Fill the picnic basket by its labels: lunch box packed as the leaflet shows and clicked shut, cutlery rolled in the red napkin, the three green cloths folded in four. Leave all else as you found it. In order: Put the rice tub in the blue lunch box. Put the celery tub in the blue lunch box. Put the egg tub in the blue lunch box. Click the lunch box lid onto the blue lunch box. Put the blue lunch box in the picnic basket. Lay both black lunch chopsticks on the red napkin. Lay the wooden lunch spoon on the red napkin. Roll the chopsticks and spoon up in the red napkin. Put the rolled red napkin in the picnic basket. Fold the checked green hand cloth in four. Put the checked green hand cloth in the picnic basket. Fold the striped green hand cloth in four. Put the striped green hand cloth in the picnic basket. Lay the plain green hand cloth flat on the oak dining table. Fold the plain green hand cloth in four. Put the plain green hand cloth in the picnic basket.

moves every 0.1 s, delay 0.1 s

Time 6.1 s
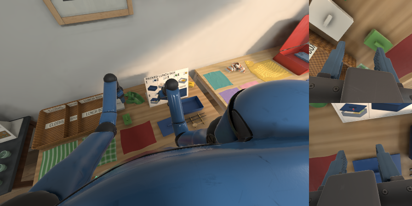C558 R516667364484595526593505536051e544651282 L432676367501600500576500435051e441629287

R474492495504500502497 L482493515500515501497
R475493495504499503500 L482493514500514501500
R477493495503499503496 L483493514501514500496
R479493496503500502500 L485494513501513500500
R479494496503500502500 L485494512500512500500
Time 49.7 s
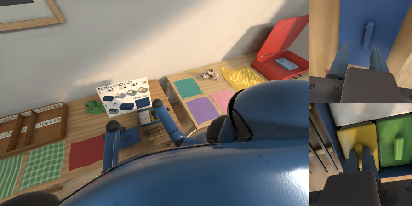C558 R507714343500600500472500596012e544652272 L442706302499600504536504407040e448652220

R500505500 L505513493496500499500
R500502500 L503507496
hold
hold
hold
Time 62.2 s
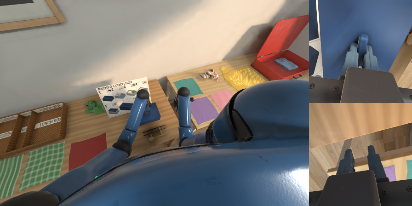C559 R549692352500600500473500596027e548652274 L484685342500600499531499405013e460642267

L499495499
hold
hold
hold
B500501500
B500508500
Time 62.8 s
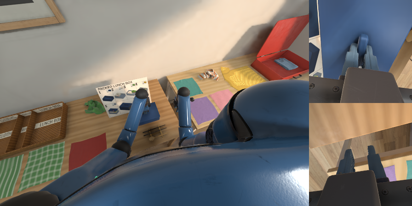C559 R549692352500600500473500596027e548652274 L483684342500600499531499405013e460642267

B501518500
B502523499
B501517500
hold
B500501500
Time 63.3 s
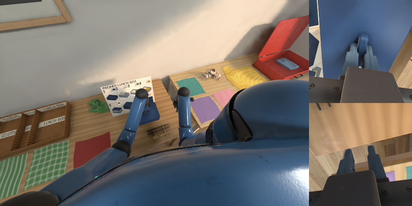C558 R550691353501600500473500596027e552652275 L485684342501600499531499405013e464642268

B500501499
B500502499
B500503500
B501505500
B501507500
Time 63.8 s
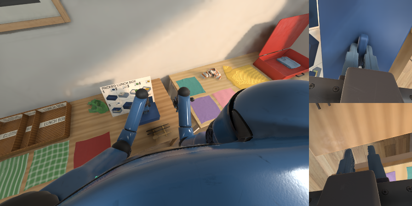C559 R549692352500600500473500596027e548652274 L483684342500600499531499405013e460642267

B501508500
B500507500
B500507500
B501508500
B501509500
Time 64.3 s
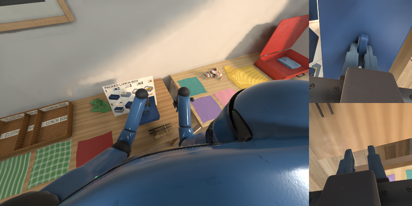C559 R548692352500600500473500596027e547652274 L483684342500600499531499405013e459642267

B500510500
B500511500
B501511500
B501510500
B501510499
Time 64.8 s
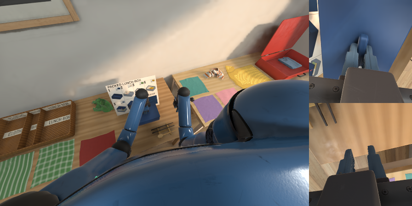C558 R549692352500600500473500596027e549652275 L483684342500600499531499405013e461642268

B501510499
B501510500
B501510500
B501510500
B500509500
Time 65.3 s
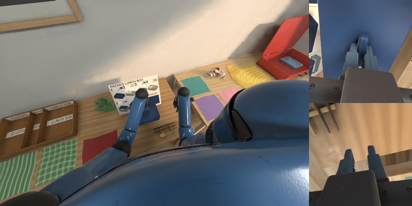C559 R549692352500600500473500596027e549652275 L483684342500600499531499405013e461642267

B500509500
B501508500
B501507500
B500506500
B500506500
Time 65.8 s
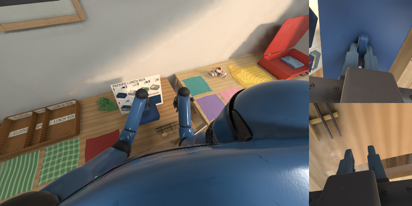C559 R549692352500600500473500596027e549652274 L483684342500600499531499405013e461642267

B500505500
B500504500
B500503500
hold
hold
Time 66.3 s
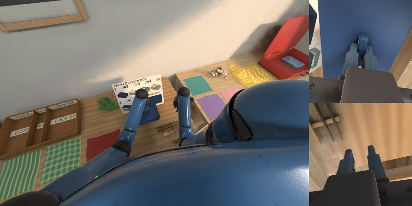C558 R549692352500600500473500596027e549652274 L483684342500600499531499405013e460642267

hold
B501501500
hold
B500501500
B500502500
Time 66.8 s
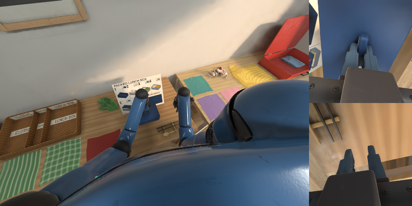C559 R549692352500600500473500596027e548652274 L483684342500600499531499405013e460642267

hold
B500502500
B500503500
B500503500
B500503500
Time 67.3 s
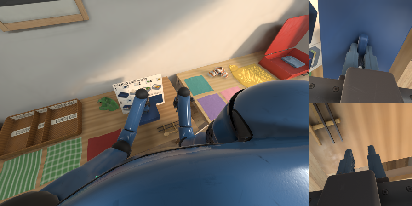C559 R549692352500600500473500596027e548652274 L483684342500600499531499405013e460642267

B500503500
B500504499
B500504500
B501504500
B501504500
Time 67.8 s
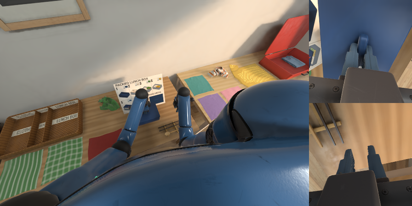C559 R549692352500600500473500596027e549652274 L483684342500600499531499405013e460642267

B500505500
B500505500
B500505500
B500505500
B500505500
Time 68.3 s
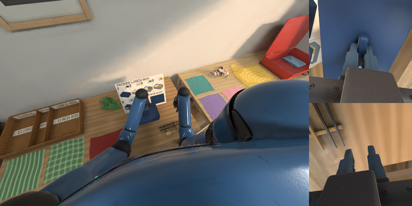C559 R549692352500600500473500596027e549652274 L483684342500600499531499405013e460642268

B501505500
B501505500
B501505500
B500505500
B500506499
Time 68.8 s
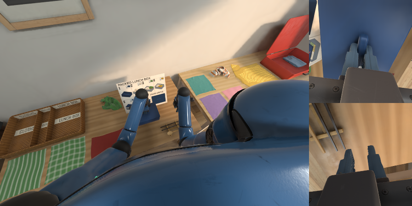C559 R549692352500600500473500596027e549652274 L483684342500600499531499405013e460642267

B500506499
B500505500
B500505500
B501505500
B501505500
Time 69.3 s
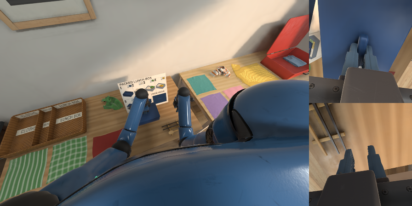C558 R549692352500600500473500596027e549652275 L483684342500600499531499405013e460642267

B500504500
B500504500
B501504500
B500505500
B500504500
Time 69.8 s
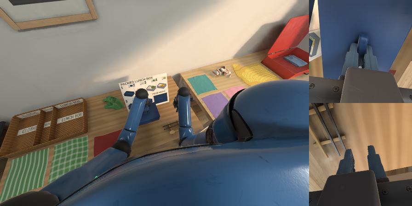C558 R549692352500600500473500596027e549652275 L483684342500600499531499405013e460642268

B500504500
B501503500
B500503500
B500503500
hold
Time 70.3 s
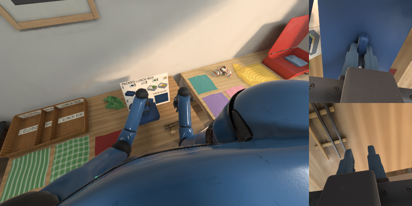C559 R549692352500600500473500596027e548652274 L483684342500600499531499405013e460642267

B500502500
hold
B500502500
hold
hold
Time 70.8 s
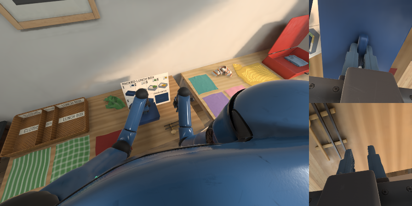C559 R549692352500600500473500596027e548652274 L483684342500600499531499405013e460642267

hold
B501506500
B502516500
B502522499
B501518499
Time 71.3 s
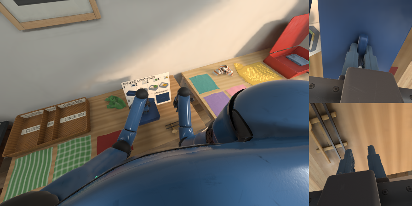C559 R548692352499600500473500596027e547652274 L482684342499600499531499405013e459642267

B500509500
hold
B500500500
B500501500
B500503500
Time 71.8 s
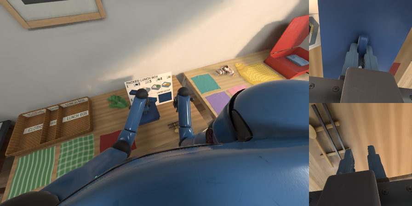C559 R548692352500600500473500596027e547652274 L483684342500600499531499405013e459642267

B501505500
B501507500
B500508500
B500507500
B501507500
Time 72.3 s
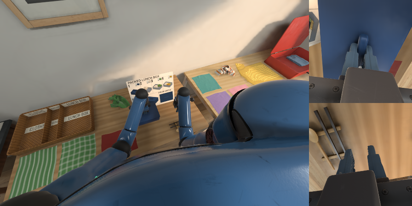C558 R549691352500600500473500596027e550652275 L484684342500600499531499405013e462642268

B501508500
B501509499
B501510500
B500510500
B500510500
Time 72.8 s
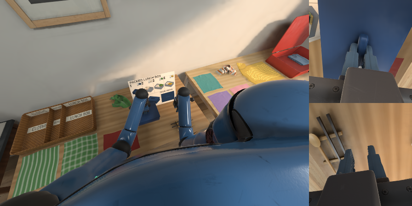C559 R549692352500600500473500596027e549652274 L483684342500600499531499405013e461642267

B501510500
B501511500
B501510499
B501510500
B501510500
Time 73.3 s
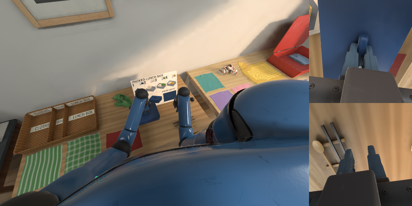C559 R549692352500600500473500596027e549652274 L483684342500600499531499405013e461642267

B500510500
B500509500
B501509500
B501508499
B500507500
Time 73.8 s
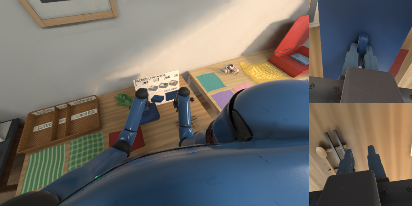C558 R549692352500600500473500596027e549652275 L483684342500600499531499405013e460642268

B500507500
B501506500
B501505500
B500504500
B500503500
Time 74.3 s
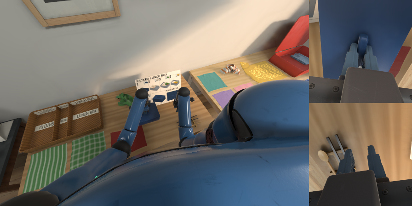C559 R549692352500600500473500596027e549652274 L483684342500600499531499405013e460642267

B500502500
hold
hold
hold
B500501500
hold
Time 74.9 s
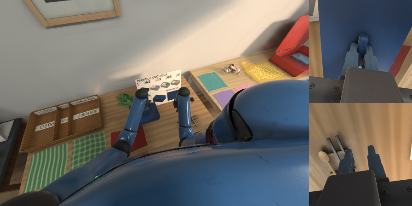C559 R549692352500600500473500596027e548652274 L483684342500600499531499405013e460642267

B500502500
hold
B500502500
B501503500
B501503500
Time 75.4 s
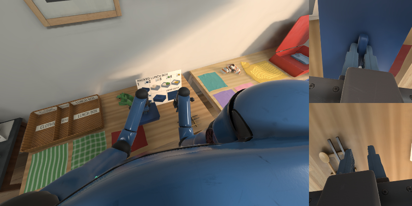C559 R549692352500600500473500596027e549652274 L483684342500600499531499405013e460642267

B500503500
B500503500
B500504500
B500504500
B500504500
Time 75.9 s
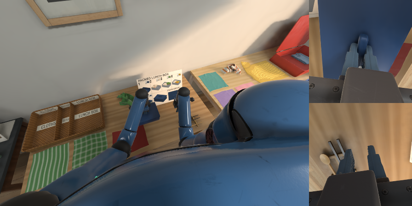C559 R549692352500600500473500596027e549652274 L483684342500600499531499405013e460642267

B501504500
B501505500
B500505499
B500505499
B500505500
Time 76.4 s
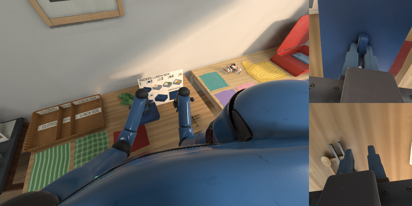C559 R549692352500600500473500596027e549652274 L483684342500600499531499405013e460642267

B500505500
B500505500
B501505500
B501505500
B500505500
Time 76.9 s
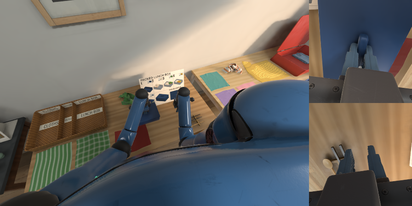C559 R549692352500600500473500596027e548652274 L483684342500600499531499405013e460642267

B500505500
B501506500
B501506500
B500505500
B500505500
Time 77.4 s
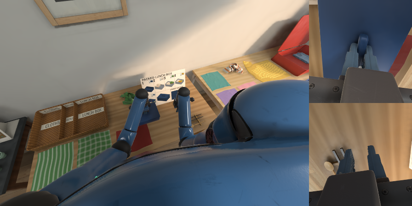C558 R549692352500600500473500596027e549652275 L483684342500600499531499405013e460642268

B500505500
B500504500
B500504500
B501505500
B501504500
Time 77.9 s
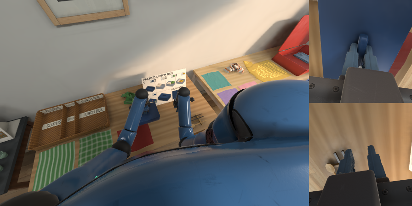C558 R549692352500600500473500596027e549652275 L483684342500600499531499405013e460642267

B500504500
B500504500
B500503500
B500503500
B500503500
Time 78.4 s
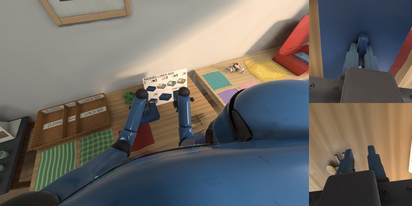C558 R549692352500600500473500596027e548652274 L483684342500600499531499405013e460642267

B501502500
B500502500
hold
B500502500
hold
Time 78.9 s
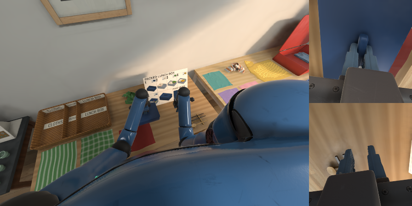C559 R549692352500600500473500596027e549652274 L483684342500600499531499405013e460642267

hold
hold
B500502500
B501505499
B501506499
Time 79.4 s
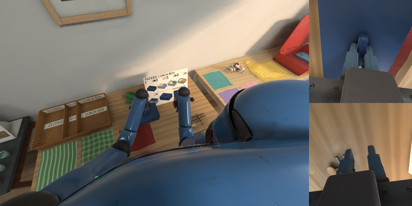C559 R548692352500600500473500596027e548652274 L483684342500600499531499405013e459642267

hold
hold
hold
hold
hold
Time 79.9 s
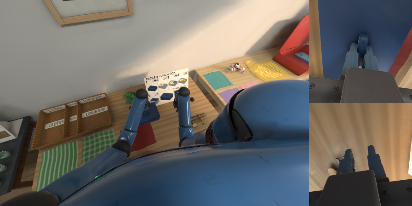C559 R549692352500600500473500596027e548652274 L483684342500600499531499405013e460642267

hold
hold
L487497500
L476497501
L471497502
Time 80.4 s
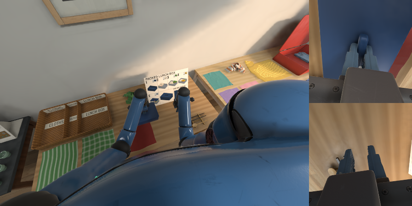C558 R549692352500600500473500596027e549652274 L479684342500600499531499405013e459642267

L470497502500499500500
L469497502
L468497502
L467497502
L466497502500499501500
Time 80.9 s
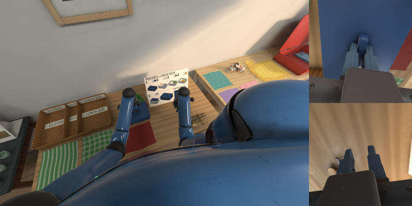C559 R549692352500600500473500596027e549652274 L462684344500600499532499405013e453643266

L466496502
L466496502500499500500
L466497502
L467497502
L469497502
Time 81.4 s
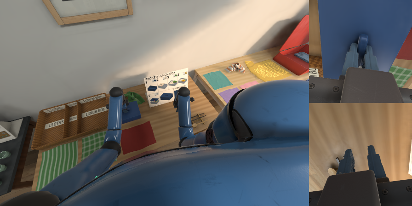C559 R549692352500600500473500596027e549652274 L443684345500600499533499406013e447643267

L471496502500499501500
L473496501
L473497500
L473497500
L473497500501499500500
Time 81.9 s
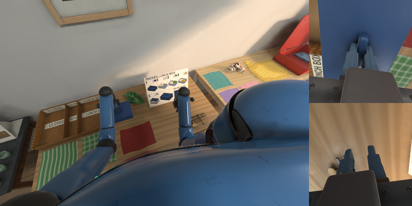C559 R549692352500600500473500596027e549652274 L425684346500600499533499406013e440641269

L473497499
L471497498
L469497499
L467497498
L466497498
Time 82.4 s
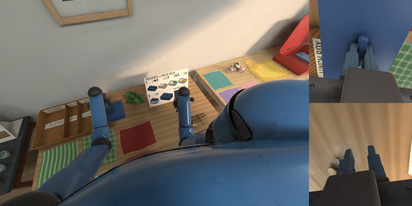C559 R549692352500600500473500596027e549652274 L408684345500600500534500406013e433640271

L465497498
L465497498
L465497499500499500500
L466497498
L467496498
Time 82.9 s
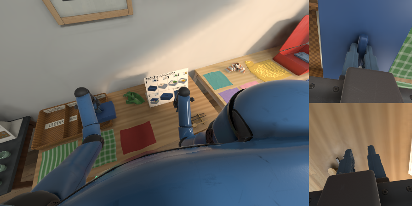C559 R549692352500600500473500596027e549652274 L388685345501600499535499406013e424635274

L469497498
L470497498
L472496499
L476496499
L486496499
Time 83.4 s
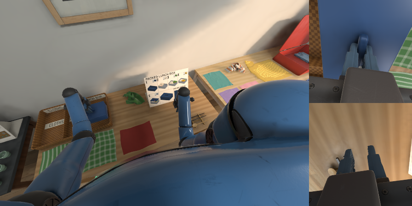C559 R549692352500600500473500596027e549652274 L373685344500600499535499406013e417631276

hold
L501496499
hold
hold
hold
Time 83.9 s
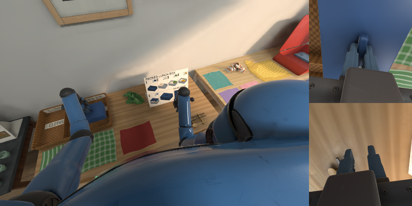C559 R549692352500600500473500596027e549652274 L371685344500600499535499406013e414629277

L499500499
L498504498
L497505497500499501500
L497504497
L499504499
